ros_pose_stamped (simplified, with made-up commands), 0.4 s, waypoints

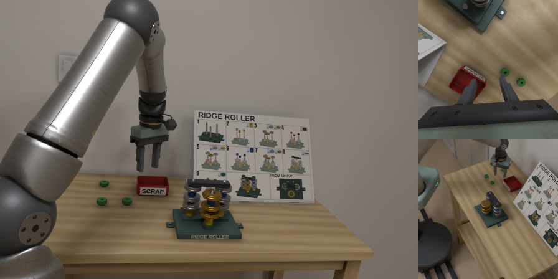R 540 207 957, 0 0 -100, -100 5 0, 48. Base. Camera -213 -494 1319, 81 53 -25, 57 -81 12
pose: {position: {x: 0.5404, y: 0.2069, z: 0.9568}, orientation: {x: 0.690, y: -0.724, z: 0.001, w: 0.001}}
gripper: {position: 0.0482}
base: {forward: 0.0000, left: 0.0000, turn_left: 0.000}

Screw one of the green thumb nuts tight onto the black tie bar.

pose: {position: {x: 0.5294, y: 0.3058, z: 0.9350}, orientation: {x: 0.527, y: -0.850, z: -0.001, w: 0.000}}
base: {forward: 0.0001, left: 0.0000, turn_left: 0.000}
